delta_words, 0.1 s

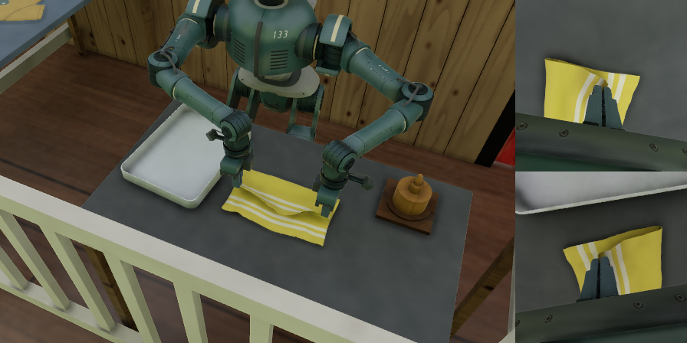R -41 989 824, 0 100 -4, 40 3 92, 2. L 197 988 724, -2 100 -3, -40 -4 -92, 2. Base. Camera 1051, 1 75 66, 100 -2 0

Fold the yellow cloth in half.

R left 13 down 25 near 28 tipaway 0 close 2 L left 12 down 26 near 28 tipaway 0 close 2
